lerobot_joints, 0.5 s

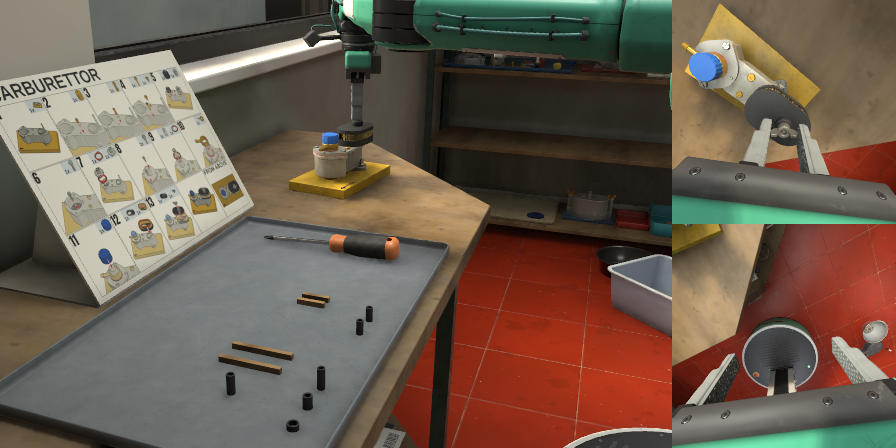R joints 103 37 -85 114 -75 97 -101, 488 -119 259, 0 0 -100, 0 -100 0, 110. L joints 90 8 -91 55 91 -89 83, 743 30 129, 0 0 -100, 59 -80 0, 30. Torso joints 562. Base. Camera -62 1171 404, 56 -75 -34, -80 -60 1
{"right_j1.pos": 103.2, "right_j2.pos": 36.8, "right_j3.pos": -85.1, "right_j4.pos": 114.5, "right_j5.pos": -75.2, "right_j6.pos": 97.1, "right_j7.pos": -100.9, "right_grip.pos": 100, "left_j1.pos": 90.4, "left_j2.pos": 8.5, "left_j3.pos": -90.8, "left_j4.pos": 55.4, "left_j5.pos": 90.7, "left_j6.pos": -89.0, "left_j7.pos": 83.3, "left_grip.pos": 27, "t1.pos": 562.0, "forward.pos": 0.0, "left.pos": 0.0, "turn_left.pos": 0.0}

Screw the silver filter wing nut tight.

{"right_j1.pos": 103.2, "right_j2.pos": 36.7, "right_j3.pos": -84.7, "right_j4.pos": 114.4, "right_j5.pos": -75.0, "right_j6.pos": 97.5, "right_j7.pos": -100.8, "right_grip.pos": 100, "left_j1.pos": 90.3, "left_j2.pos": 8.6, "left_j3.pos": -90.1, "left_j4.pos": 55.6, "left_j5.pos": 90.2, "left_j6.pos": -89.9, "left_j7.pos": 24.4, "left_grip.pos": 0, "t1.pos": 558.9, "forward.pos": -0.1, "left.pos": 0.1, "turn_left.pos": 0.0}
